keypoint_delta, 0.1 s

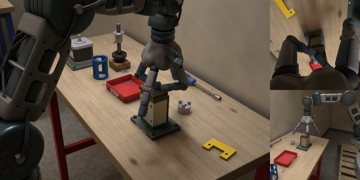R 67 455 775, 0 100 0, -88 0 47, 2, tips 0 -10 128, 110 0 149, 0 10 128, -110 0 149. Camera 1396, 0 50 87, 100 1 0

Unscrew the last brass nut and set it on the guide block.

R500501500497499504503499496t500500499i503500498m500500499r497500498
